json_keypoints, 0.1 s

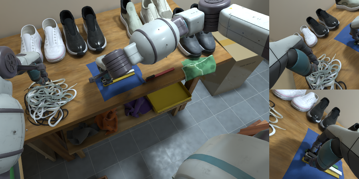R 698 97 803, 4 -4 -100, 98 -19 5, 21, tips 21 37 153, 30 78 155, 6 79 155. L 734 344 936, -1 0 -100, -91 42 1, 0, tips 21 -51 153, 30 -66 155, 6 -66 154. Base. Camera 196 320 1495, 44 -35 -83, -60 -80 1
{"right": {"points": [692.3, 101.6, 922.6, 677.3, 100.5, 801.8, 717.8, 92.8, 803.9], "thumb": [21.0, 36.9, 153.3], "index": [30.2, 78.3, 154.5], "middle": [5.5, 78.9, 154.7]}, "left": {"points": [735.4, 343.2, 1056.1, 725.2, 348.0, 936.2, 743.3, 339.5, 936.0], "thumb": [20.8, -51.3, 152.6], "index": [30.0, -65.9, 154.7], "middle": [6.2, -65.9, 153.6]}, "base": [0.0, 0.0, 0.000]}

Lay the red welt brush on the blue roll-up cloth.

{"right": {"points": [692.9, 100.5, 930.6, 677.9, 99.8, 809.8, 718.4, 92.0, 811.9], "thumb": [21.2, 37.1, 153.2], "index": [30.2, 78.9, 154.6], "middle": [5.6, 78.7, 154.7]}, "left": {"points": [735.3, 343.2, 1056.1, 725.2, 348.0, 936.2, 743.3, 339.5, 936.0], "thumb": [21.6, -54.4, 151.8], "index": [30.4, -63.5, 153.9], "middle": [6.1, -65.9, 153.6]}}
